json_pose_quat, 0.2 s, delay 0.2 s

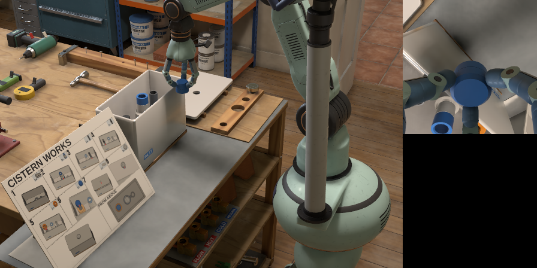R 470 -59 259, 0 -1 -100, -34 94 -1, 35, tips 0 -24 146, 22 13 146, -23 14 146. Base. Camera -378 1398 1162, 39 -74 -55, -88 -47 -1
{"arm": {"position": [0.470, -0.059, 0.259], "rotation": [0.001, 0.172, -0.985, 0.007], "gripper": 0.035, "thumb": [0.000, -0.024, 0.146], "index": [0.022, 0.013, 0.146], "middle": [-0.023, 0.014, 0.146]}, "base": [0.000, 0.000, 0.000]}

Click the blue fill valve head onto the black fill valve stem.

{"arm": {"position": [0.528, 0.018, 0.270], "rotation": [0.001, 0.243, -0.970, 0.004], "gripper": 0.020, "thumb": [0.000, -0.007, 0.139], "index": [0.002, 0.002, 0.136], "middle": [-0.002, 0.001, 0.136]}}
